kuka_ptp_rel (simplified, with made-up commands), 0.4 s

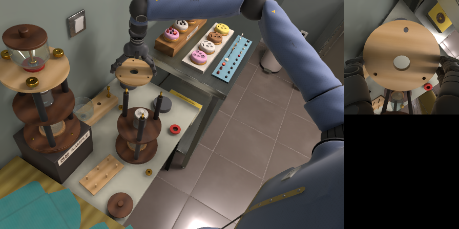R joints 107 23 -121 73 -71 21 -92, 944 -202 920, 1 -1 -100, -62 -78 0, 152, tips 0 -102 170, 15 101 171, -15 101 171. Torso joints 651. Camera 298 517 1816, 29 -56 -77, -75 -64 18

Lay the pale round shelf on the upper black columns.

PTP_REL {A1 6.81, A2 0.68, A3 0.82, A4 8.11, A5 -2.25, A6 2.55, A7 -3.24}
SET_torso({t1 -1.8})
